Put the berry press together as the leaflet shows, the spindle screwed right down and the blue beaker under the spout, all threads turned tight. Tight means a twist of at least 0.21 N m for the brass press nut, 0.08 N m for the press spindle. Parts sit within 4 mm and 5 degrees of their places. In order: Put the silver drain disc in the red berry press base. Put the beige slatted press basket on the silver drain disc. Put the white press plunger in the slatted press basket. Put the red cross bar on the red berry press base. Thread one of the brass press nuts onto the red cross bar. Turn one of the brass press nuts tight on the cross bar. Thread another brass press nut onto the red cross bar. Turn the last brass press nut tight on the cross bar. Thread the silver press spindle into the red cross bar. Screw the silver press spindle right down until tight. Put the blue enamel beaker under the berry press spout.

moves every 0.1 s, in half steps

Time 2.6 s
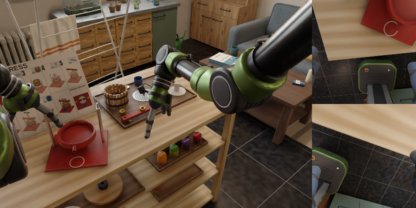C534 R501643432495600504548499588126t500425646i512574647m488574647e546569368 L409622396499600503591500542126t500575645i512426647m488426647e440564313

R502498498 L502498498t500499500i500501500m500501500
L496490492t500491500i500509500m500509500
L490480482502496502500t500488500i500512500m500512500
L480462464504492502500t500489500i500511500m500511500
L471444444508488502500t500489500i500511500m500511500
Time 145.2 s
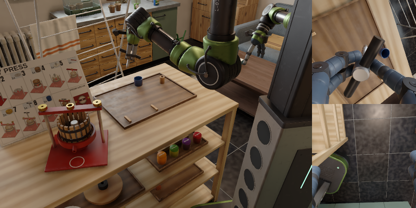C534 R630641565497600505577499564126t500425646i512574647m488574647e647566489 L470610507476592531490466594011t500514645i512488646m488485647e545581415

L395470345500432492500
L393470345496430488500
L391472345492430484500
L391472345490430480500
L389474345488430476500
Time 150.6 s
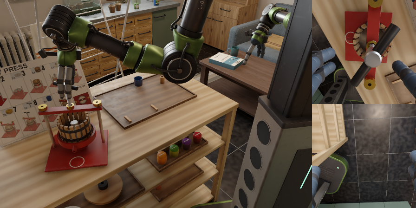C534 R630641565497600505577499564126t500425646i512574647m488574647e647566489 L427608436485598489489509599087t500553646i512449647m488448647e517579422

L542482458496482524500
L542490446
L531496434t500501500
L517500426
L491502428
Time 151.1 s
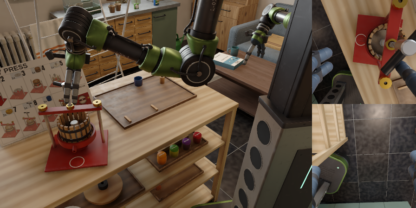C534 R630641565497600505577499564126t500425646i512574647m488574647e647566489 L433606424477597487483509598093t500556645i512446647m488446647e529581421

L469504434
L448504454
L436502475
L434502501t500498500
L438502525
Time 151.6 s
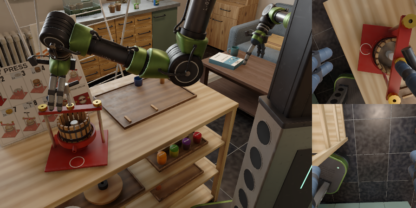C534 R630641565497600505577499564126t500425646i512574647m488574647e647566489 L423607418478597487483510598092t500555645i512446647m488446647e520580419

L452502546
L473502562500500502500
L501502568t500501500
L525502564
L548504550t500502500
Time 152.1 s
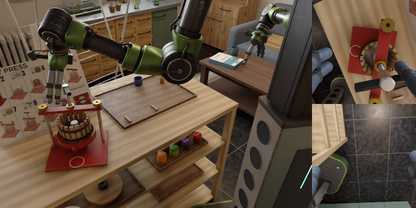C534 R630641565497600505577499564126t500425646i512574647m488574647e647566489 L420608430478596486482510598091t500554646i512446647m488446647e517579421

L562502531
L572504505t500502500
L570502481
L558504457
L541504442
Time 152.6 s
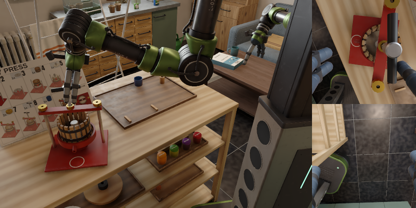C534 R630641565497600505577499564126t500425646i512574647m488574647e647566489 L431609430477596486482510598093t500556645i512446647m488446647e529581421

L515504430
L491504430t500499500
L463502438
L446502454
L434504479t500498500
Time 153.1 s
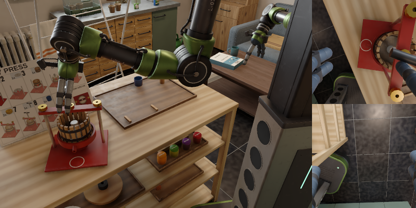C534 R630641565497600505577499564126t500425646i512574647m488574647e647566489 L428610418477597487483509598093t500556645i512446647m488446647e526581420

L432504503
L440502531
L454502550
L479502564
L503504568
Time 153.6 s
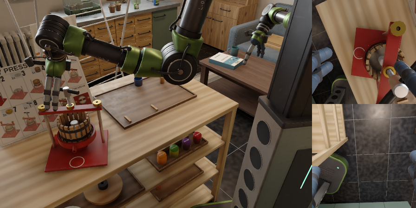C534 R630641565497600505577499564126t500425646i512574647m488574647e647566489 L418611424478597486482510598091t500554645i512446647m488446647e516579420

L529502562t500501500
L546502550
L542500532t500502500
L528500514
hold
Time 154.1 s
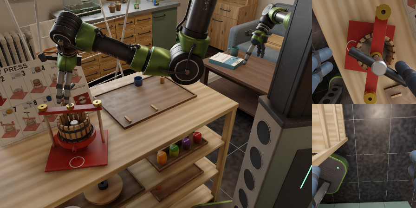C534 R630641565497600505577499564126t500425646i512574647m488574647e647566489 L424611433477596486482510598092t500555646i512446647m488446647e522580422

hold
hold
hold
L502498498
L516498496
L538500490
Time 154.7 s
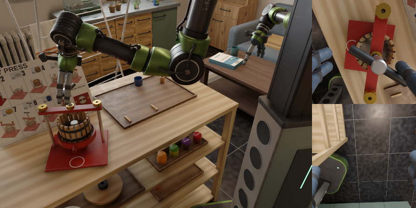C534 R630641565497600505577499564126t500425646i512574647m488574647e647566489 L424611433477596486482510598093t500556646i512446647m488446647e523580422

L554502478t500499500
L558502459
L543502442
L521502430
L493504428
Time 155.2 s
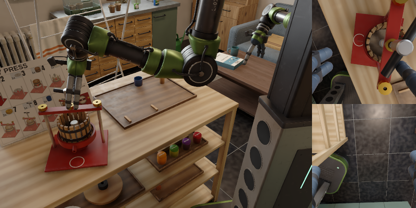C534 R630641565497600505577499564126t500425646i512574647m488574647e647566489 L433612426477596487482509598093t500556645i512446647m488446647e531582421

L467504434
L446504452
L434504477
L432504503t500499500
L438504529
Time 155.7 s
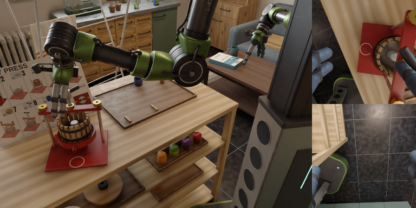C534 R630641565497600505577499564126t500425646i512574647m488574647e647566489 L424613418478597487483510598092t500555645i512446647m488446647e522580419

L454502550
L479502566
L505502570
L533502564t500501500
L554502548
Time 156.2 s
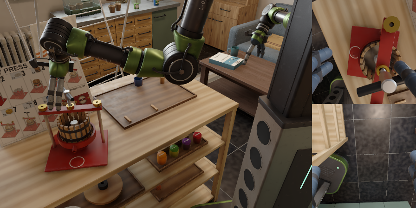C534 R630641565497600505577499564126t500425646i512574647m488574647e647566489 L419614429478596486482510598091t500554646i512446647m488446647e519580421

L570502523t500502500
L574504495
L568504471
L552504450
L529504434
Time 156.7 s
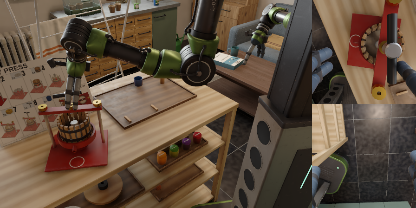C534 R630641565497600505577499564126t500425646i512574647m488574647e647566489 L432615429477596486482510598093t500556645i512446647m488446647e531582421

L501502428
L477504430t500499500
L454504446
L436504467t500498500
L430502495
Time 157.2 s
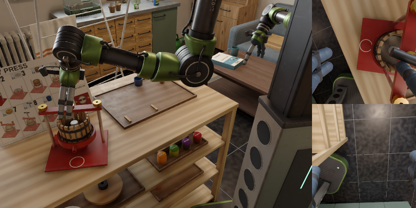C534 R630641565497600505577499564126t500425646i512574647m488574647e647566489 L428616418477597487483509598093t500556645i512446647m488446647e526581420

L432502521
L448502544
L471502562
L497502568
L525502566t500501500
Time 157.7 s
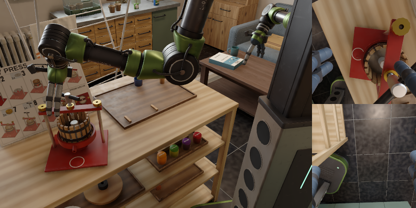C534 R630641565497600505577499564126t500425646i512574647m488574647e647566489 L418617426478596486482510598091t500554645i512446647m488446647e518579420

L548502554
L566502533
L572504505t500502500
L572504479
L558504455
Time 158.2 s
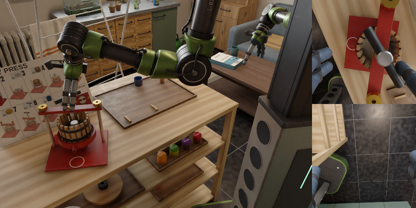C534 R630641565497600505577499564126t500425646i512574647m488574647e647566489 L429618432477596486482510598093t500556645i512446647m488446647e529581422

L537502436
L511502428t500499500
L485504428
L459504440t500498500
L440504461
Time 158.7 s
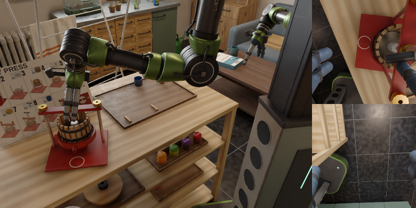C534 R630641565497600505577499564126t500425646i512574647m488574647e647566489 L432618421477596487482509598093t500557645i512446647m488446647e530581421

L430504487
L430504513
L444502539t500499500
L463502556
L489502568
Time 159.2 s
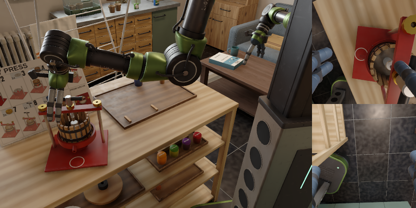C534 R630641565497600505577499564126t500425646i512574647m488574647e647566489 L419620422478597486482510598091t500554645i512446647m488446647e519580420

L515502568t500501500
L541502558
L560502539t500502500
L566502519
L556502503
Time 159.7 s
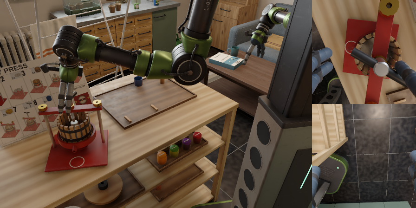C534 R630641565497600505577499564126t500425646i512574647m488574647e647566489 L425620433477596486482510598092t500555645i512446647m488446647e526581422

L540500496t500501500
L524500494
hold
Lt500498501
Lt500497501
Lt500496501
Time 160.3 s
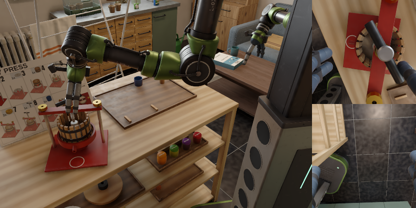C534 R630641565497600505577499564126t500425646i512574647m488574647e647566489 L429620433477596487482509598095t500558646i512446647m488446647e530581422

hold
L498498498t500495500
L488496502t500494500
L482490504t500494500
L484480502t500495500
L492466502t500498500
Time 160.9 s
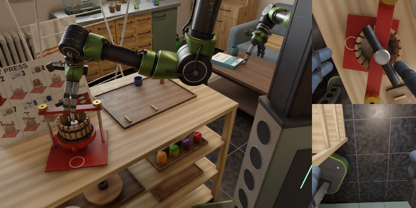C534 R630641565497600505577499564126t500425646i512574647m488574647e647566489 L428620433477596486482510598090t500553646i512446647m488446647e528581422

L498448500t500502500
L510438522506504504500
L527436560514510508500
L545450602522516512500
L559468635528520512500t500501500
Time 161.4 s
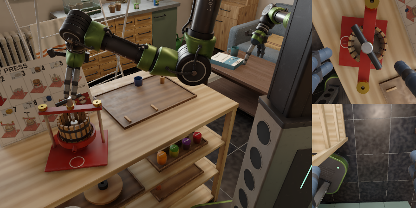C534 R630641565497600505577499564126t500425646i512574647m488574647e647566489 L430609441474596493486504599091t500554646i512446647m488446647e529581422

L567490653530522512500
L571506661530522510500
L574516665528522508500
L572522665526520506500
L572528665524518502500
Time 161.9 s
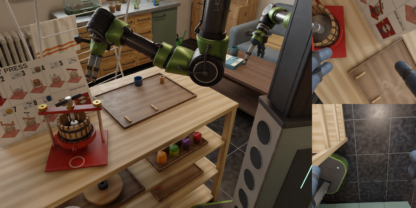C534 R630641565497600505577499564126t500425646i512574647m488574647e647566489 L441609470468594512500487599092t500555646i512446647m488446647e539582421

L570532665522514500500
L570534667518512496500
L570536667514510492500
L570538667510510486500
L570540667504508482500
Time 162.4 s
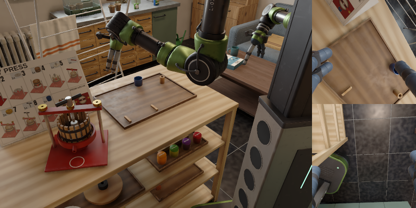C534 R630641565497600505577499564126t500425646i512574647m488574647e647566489 L455616507472592527508475596092t500555646i512446647m488446647e537582423

L568542669496506476500
L568544669488504472500
L564544667480504468500
L561546661472504466500
L555546648468504466500
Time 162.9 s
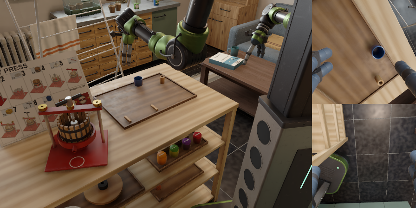C534 R630641565497600505577499564126t500425646i512574647m488574647e647567489 L467625537489597520507480598092t500555646i512446647m488446647e523578443

L547542626466504468500
L537538594470502474500
L525530562476500480500
L516522534484500488500
hold
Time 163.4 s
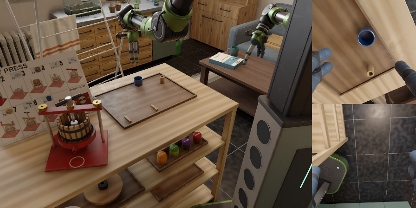C534 R630641565497600505577499564126t500425646i512574647m488574647e647567489 L475634559509600499507501600092t500555646i512446647m488446647e512566467

hold
hold
hold
hold
hold
R500508498e500504506 L502506498e498504504
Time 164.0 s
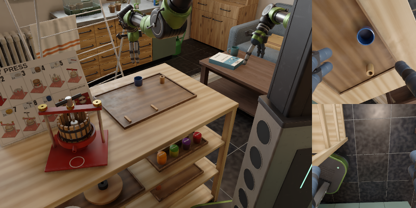C534 R630641565497600505577499564126t500425646i512574647m488574647e647567489 L475635560510599497507502600092t500555646i512446647m488446647e511564469

R500522498e500520506 L502522498e498520504
R502542498e500536506 L502542496e498536506
R502558498e500546508 L502558498e496546506
R502564498e500550508 L500564498e496550508
R500562498e500552508 L500562498e496552506
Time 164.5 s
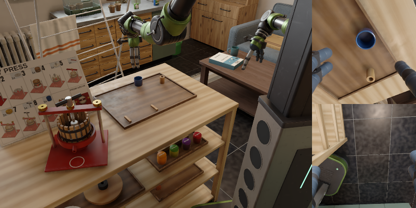C534 R630648565497600505577499563126t500425646i512574647m488574647e647573489 L476642560510599497507502600092t500555646i512446647m488446647e511571469

R500558498e500552506 L500556498e498552506
R500554498e500552506 L502554498e498552504
R502554498e500552506 L502552498e498552504
R502546498e500554502 L502546498e498554504
R502530498e500546502 L502530498e498544502
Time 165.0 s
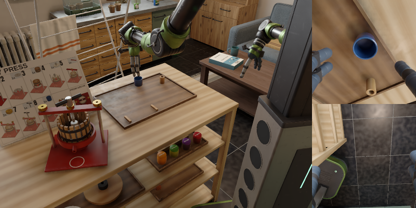C534 R630661565497600505577499564126t500425646i512574647m488574647e647585489 L476654560510599497507502600092t500555646i512446647m488446647e511582469

hold
hold
hold
hold
hold
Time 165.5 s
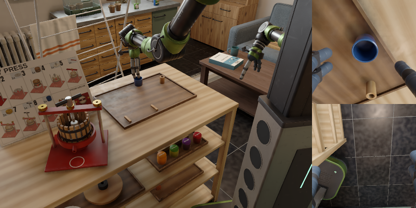C534 R630663565497600505577499564126t500425646i512574647m488574647e647588489 L476656560510599497507502600092t500555646i512446647m488446647e511586469

R500500498
R500500498 L500500498t500499500i500502500m500501500
L500512498t500490500i500510500m500509500
L500532498t500488500i500512500m500511500
L502546498t500489500i500511500m500511500
L502552498t500497500i500503500m500502500
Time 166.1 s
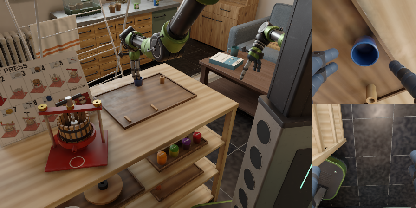C534 R630663565497600505577499564126t500425646i512574647m488574647e647588489 L475660560510599497507502600072t500545646i512456647m488455647e511585470

L502550498t500499500i500501500m500501500
L502542496t500497500i500503500m500502500
L502530498t500490499i500508500m500508500
L500518498t500499500i500501500m500503500
L502510498t500501500
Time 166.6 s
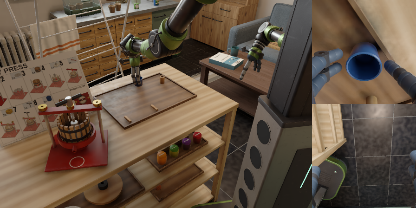C534 R630663565497600505577499564126t500425646i512574647m488574647e647588489 L475668560510599497507502600060t500538645i512462647m488460647e509583473

Li500497500
hold
hold
Lt500498500i500502500m500502500
Lt500495500i500505500m500505500
hold
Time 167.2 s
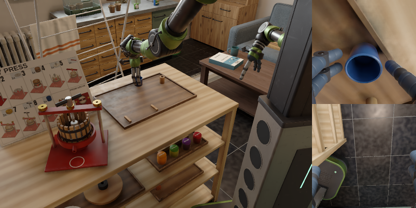C534 R630663565497600505577499564126t500425646i512574647m488574647e647588489 L476669560510599497507502600060t500539646i512462647m488462647e509583473

Lt500495500i500505500m500505500
Lt500495500i500505500m500505500
Lt500495500i500505500m500505500
Lt500495500i500505500m500505500
Lt500495500i500505500m500505500
Lt500495500i500505500m500506500
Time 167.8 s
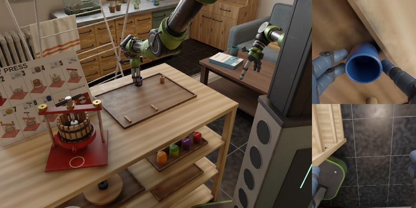C534 R630663565497600505577499564126t500425646i512574647m488574647e647588489 L476669560510599497507502600046t500532646i512469647m488469647e509583473

Lt500495500i500505500m500506500
Lt500499500i500501500m500501500
Lt500495499i500504499m500504499
Lt500490497i500507498m500507498
Lt500488497i500509498m500509498
hold
L500484498t500489497i500509498m500510498
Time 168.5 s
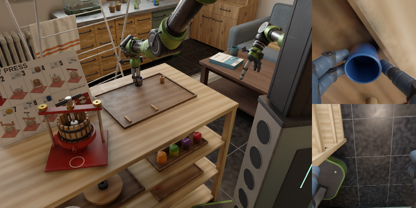C534 R630663565497600505577499564126t500425646i512574647m488574647e647588489 L476669560510599497507502600041t500529645i512471647m488471647e509583473

L500468496
L500442494506500502500
L500416486514498508500
L494388466520494514500
L487368442526490518500
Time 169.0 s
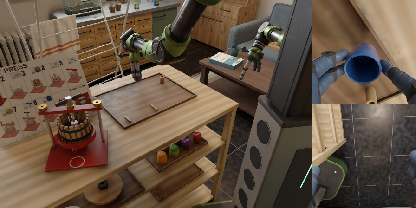C534 R630663565497600505577499564126t500425646i512574647m488574647e647588489 L475658559506600503506497600040t500529645i512471647m488471647e514589465

L479362414528484520500
L471364392528480520500
L465376372526476518500
L461386360522472518500
L457398352520470516500
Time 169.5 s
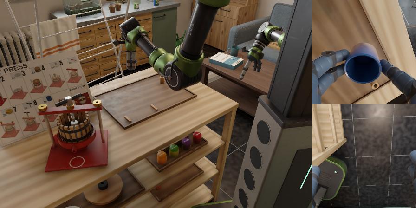C534 R630663565497600505577499564126t500425646i512574647m488574647e647588489 L470635542493598520496480598040t500529645i512471647m488471647e524600441

L455406348516466516500
L453416342514464514500
L451424340512460512500
L451432336508458510500
L448438334506456508500
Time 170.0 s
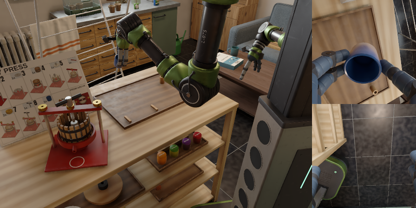C534 R630663565497600505577499564126t500425646i512574647m488574647e647588489 L460617512478594527476468591040t500529645i512471647m488471647e536604424

L448446332504454504500
L446452330502452502500
L446460328500448500500
L444468328498446498500
L444478326498444496500
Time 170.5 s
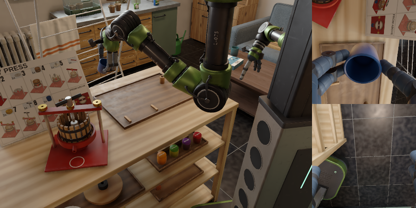C534 R630663565497600505577499564126t500425646i512574647m488574647e647588489 L449607475468592520446464577040t500529645i512471647m488471647e545603419

L444488326498444494500
L444502324498444492500
L442516327498444488500
L442534329500444486500
L444552332500446484500
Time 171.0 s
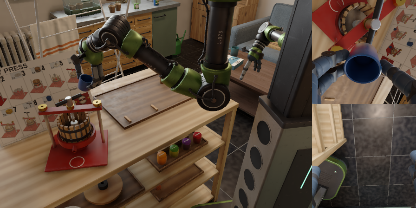C534 R630663565497600505577499564126t500425646i512574647m488574647e647588489 L438607442468595508420469551040t500529645i512471647m488471647e544603421

L449576344502450480500
L453600356502456478500
L459624376504464476500
L465644396506470474500
L473654418506476472500
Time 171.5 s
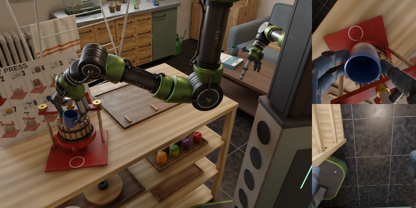C534 R630663565497600505577499564126t500425646i512574647m488574647e647588489 L430624417480598503406480528040t500529645i512471647m488471647e537604421

L479660440508482472500
L486650458508488472500
L492632474508492474500
L496602484506496480500
L500572492504498486500
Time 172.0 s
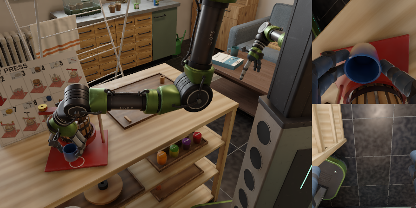C534 R630663565497600505577499564126t500425646i512574647m488574647e647588489 L427653407499600508401497517040t500529645i512471647m488471647e528603419

L502544496502498492500
L502522498
hold
hold
hold
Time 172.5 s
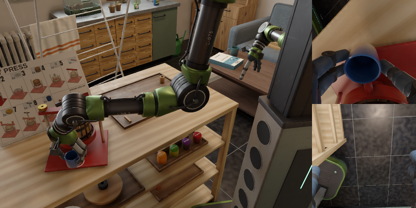C534 R630663565497600505577499564126t500425646i512574647m488574647e647588489 L427661407504600509401502516040t500529645i512471647m488471647e526603419

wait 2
L502506498
L502516498500500498500
L502524498
L502528500
L502526500502500498500
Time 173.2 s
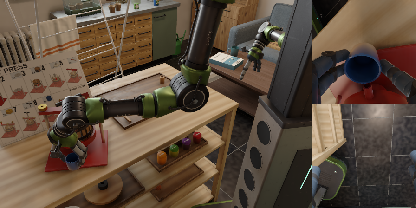C534 R630663565497600505577499564126t500425646i512574647m488574647e647588489 L427664407504599509401503516040t500529645i512471647m488471647e526603419

L502522500
L500514504
L500508510
L498502518
L498500524
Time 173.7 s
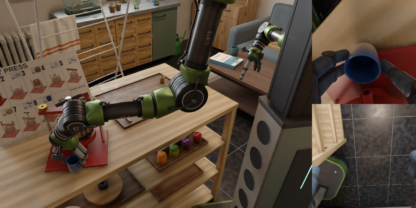C534 R630663565497600505577499564126t500425646i512574647m488574647e647588489 L427668408505599510401504516040t500529645i512471647m488471647e525603419

L498500528
L498500528
L498500524
L498500518
L500500512
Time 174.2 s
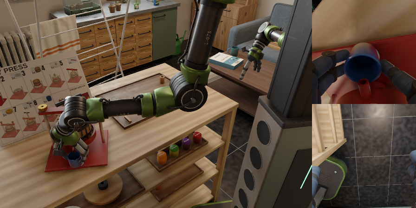C534 R630663565497600505577499564126t500425646i512574647m488574647e647588489 L426668413505599510401503516040t500529645i512471647m488471647e525603419

L500500508
L500500504
hold
hold
hold
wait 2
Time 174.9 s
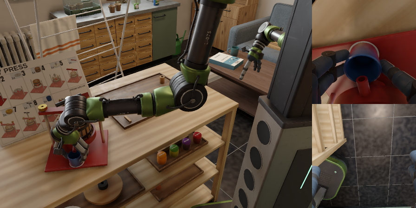C534 R630663565497600505577499564126t500425646i512574647m488574647e647588489 L426668415505599510401503516040t500529645i512471647m488471647e525603420

L502496500
L502496502
hold
L502500502
L502500502
